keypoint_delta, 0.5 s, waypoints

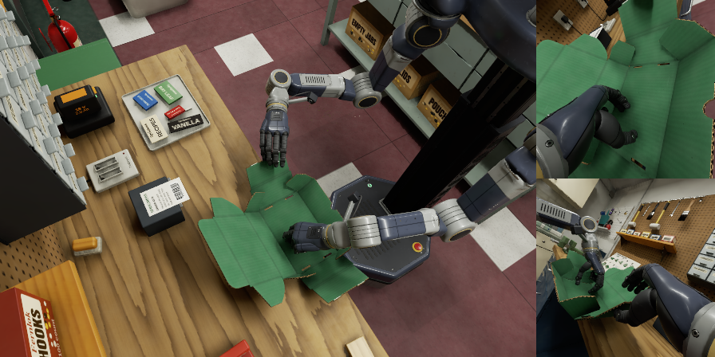R 78 906 545, 2 67 -75, -11 -74 -66, 46, tips 14 16 125, 21 76 126, 4 77 125, -13 77 121, -27 79 110. L 148 1001 339, 0 100 0, 96 0 -27, 45, tips 15 -17 124, 24 -76 125, 6 -77 125, -10 -40 67, -22 -39 59. Base. Camera 1899, 4 88 47, 100 -5 0

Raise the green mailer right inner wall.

R504478475516494496519500502t501503499m500500501r500499501l500500500 L501510500496501502505501499t500497500i500498501m500500500r500500500l500501499 B500500500
